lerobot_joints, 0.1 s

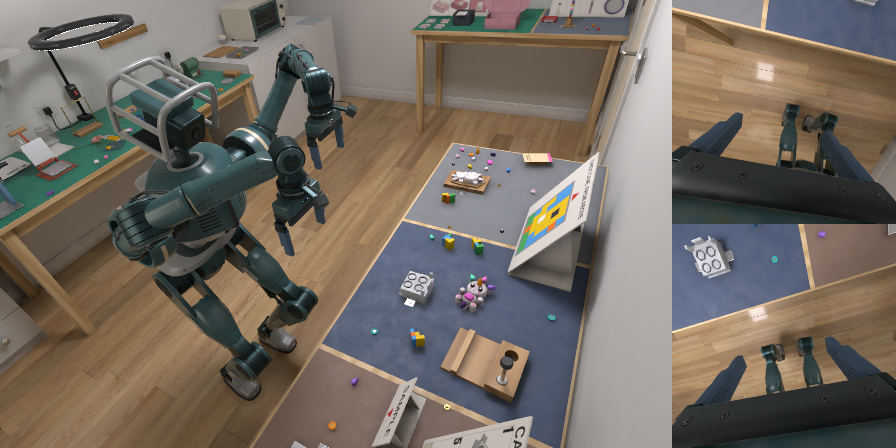R joints 128 13 -104 71 -54 98 -124, 474 -47 257, 0 0 -100, 0 -100 0, 110. L joints -12 136 42 108 138 -94 44, 344 248 273, 1 1 -100, 3 -100 -1, 110. Torso joints 248. Base. Camera 976 -541 859, -49 59 -64, 83 54 -13
{"right_j1.pos": 128.3, "right_j2.pos": 13.2, "right_j3.pos": -104.2, "right_j4.pos": 70.8, "right_j5.pos": -53.6, "right_j6.pos": 98.4, "right_j7.pos": -124.5, "right_grip.pos": 100, "left_j1.pos": -11.8, "left_j2.pos": 135.7, "left_j3.pos": 41.5, "left_j4.pos": 108.5, "left_j5.pos": 138.4, "left_j6.pos": -93.6, "left_j7.pos": 43.8, "left_grip.pos": 100, "t1.pos": 248.3, "forward.pos": 0.0, "left.pos": 0.0, "turn_left.pos": 0.0}

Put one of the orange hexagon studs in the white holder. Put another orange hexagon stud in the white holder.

{"right_j1.pos": 128.3, "right_j2.pos": 13.2, "right_j3.pos": -104.2, "right_j4.pos": 70.6, "right_j5.pos": -53.5, "right_j6.pos": 98.5, "right_j7.pos": -124.5, "right_grip.pos": 100, "left_j1.pos": -7.8, "left_j2.pos": 135.5, "left_j3.pos": 36.6, "left_j4.pos": 108.4, "left_j5.pos": 137.1, "left_j6.pos": -93.9, "left_j7.pos": 43.1, "left_grip.pos": 100, "t1.pos": 247.3, "forward.pos": 0.0, "left.pos": 0.0, "turn_left.pos": 0.0}
